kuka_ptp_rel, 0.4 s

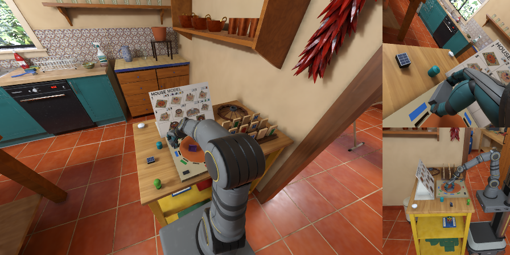R joints 15 4 9 119 36 24 -53, 491 5 86, 3 1 -100, 96 29 3, 49, tips 15 8 105, 18 69 106, 3 69 105. Torso joints 473. Base. Camera 16 122 614, 68 -33 -65, -43 -90 0

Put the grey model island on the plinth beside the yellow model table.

PTP_REL {A1 2.96, A2 -5.10, A3 -3.13, A4 5.23, A5 -12.84, A6 -4.00, A7 20.81}
GRIP(34.3)
